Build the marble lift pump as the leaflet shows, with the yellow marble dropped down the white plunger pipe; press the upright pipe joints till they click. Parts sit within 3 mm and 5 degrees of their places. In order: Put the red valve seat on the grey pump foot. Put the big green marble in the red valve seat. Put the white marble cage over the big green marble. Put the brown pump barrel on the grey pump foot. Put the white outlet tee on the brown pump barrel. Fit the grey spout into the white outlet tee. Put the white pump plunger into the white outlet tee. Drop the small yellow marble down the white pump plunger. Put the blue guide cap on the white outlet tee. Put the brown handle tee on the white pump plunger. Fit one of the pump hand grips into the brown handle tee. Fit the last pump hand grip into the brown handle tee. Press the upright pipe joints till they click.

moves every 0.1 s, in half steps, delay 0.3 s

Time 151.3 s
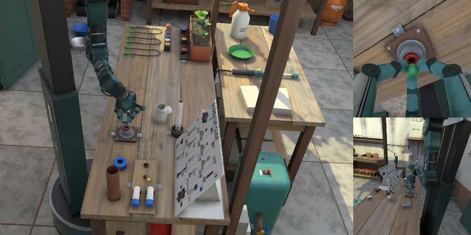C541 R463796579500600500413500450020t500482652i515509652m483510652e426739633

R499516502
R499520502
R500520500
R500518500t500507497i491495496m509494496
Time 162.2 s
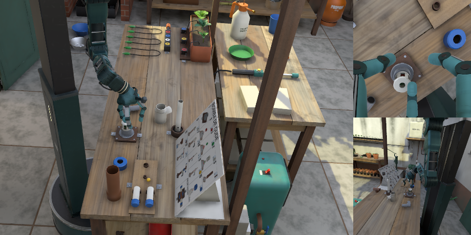C541 R472784566519594473409506458062t500460653i534520653m466520653e426738637

R562458400501522492500
R559462405507524499500
R553468416510526502500
R541476435509522504500
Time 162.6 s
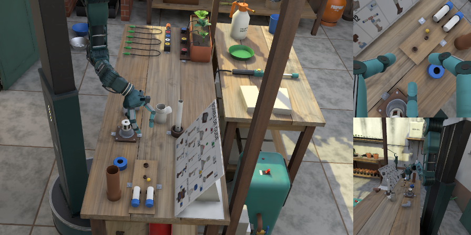C541 R484774545528585456406516471063t500460653i534520653m466520653e428741626

R526482457507516503500
R511490478
R502496494
hold
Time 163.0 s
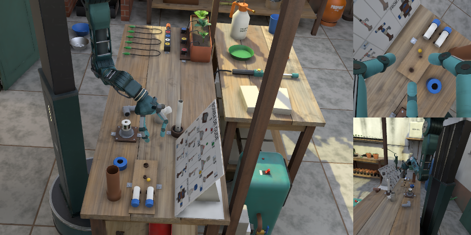C541 R495767527520588457402517488063t500460653i534520653m466520653e437742605

hold
hold
B494500496
B482500490
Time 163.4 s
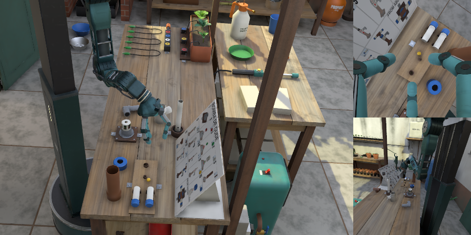C541 R496766524518589458402517492063t500460653i534520653m466520653e439741601

B469500483
B458501478
R490498494 B448501473
R493498495500502500500 B440501469
